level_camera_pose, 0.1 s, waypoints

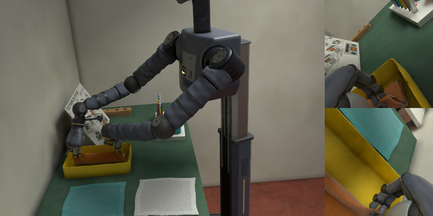R -475 836 1503, -21 96 16, 0 16 -99, 0, tips 17 42 123, 24 56 125, 6 55 124, -10 43 56, -22 41 51. L -282 836 1509, -8 98 16, 2 17 -99, 2, tips 15 -42 122, 23 -59 125, 6 -58 125, -10 -43 56, -22 -42 51. Base. Camera 906, -3 38 92, 100 7 0
R381709626479596516500516401000t500500500i500500500m500500500r500500500l500500500 L429709627492598516502517401002t500500500i500500500m500500500r500500500l500500500 B500500500

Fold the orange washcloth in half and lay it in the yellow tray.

R381712623479597515500515401000t500515494i498490496m500492496r500500501 L430712624493598517502517402000t502485494i498510496m500510495l501500500
